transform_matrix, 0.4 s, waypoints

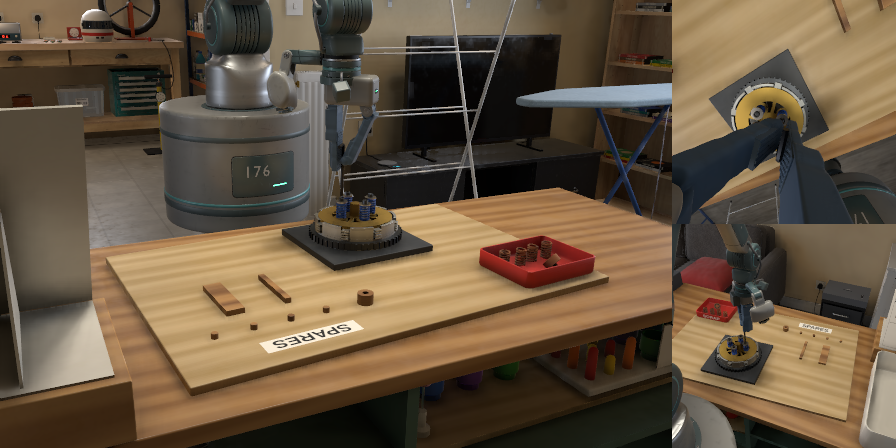R 496 -4 167, -1 1 -100, -73 -69 0, 4. Base. Camera 1462 -563 431, -82 47 -32, 49 87 1
matrix: 0.688 -0.726 -0.007 0.496 -0.725 -0.688 0.007 -0.004 -0.010 0.000 -1.000 0.167; gripper: 0.004
base: 0.000 0.000 0.000

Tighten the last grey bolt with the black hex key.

matrix: 0.687 -0.727 -0.006 0.496 -0.727 -0.687 0.007 -0.003 -0.009 0.000 -1.000 0.161; gripper: 0.000
